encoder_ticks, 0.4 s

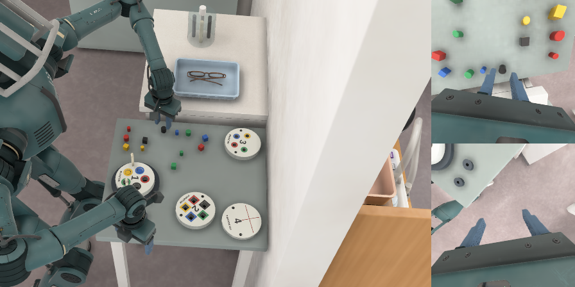R joints 124 58 -125 114 -76 78 -15, 412 -270 969, 1 1 -100, 91 -42 0, 80. L joints 94 54 -108 116 -95 75 -49, 401 220 865, 1 0 -100, -93 36 -1, 32. Torso joints 367. Base. Camera 616 -941 2347, -2 60 -80, 99 12 7
3464,2705,620,3347,1185,2931,1872,80,3115,2662,820,3370,968,2907,1493,32,367,0,0,2048

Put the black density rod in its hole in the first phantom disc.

3464,2704,620,3347,1185,2931,1872,80,3109,2658,818,3366,961,2903,1496,32,367,0,0,2048
